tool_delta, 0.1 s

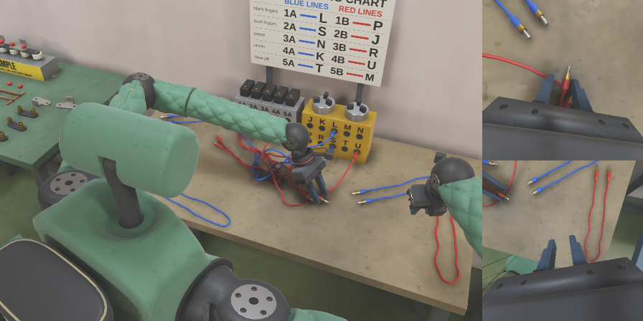R 428 899 852, -1 91 42, 100 0 3, 27. L 210 1056 1071, 38 87 -30, -62 0 -78, 34. Base. Camera 1076, -2 65 76, 100 3 0

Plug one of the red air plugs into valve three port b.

R500500500 L499500500500500500500 B500500500
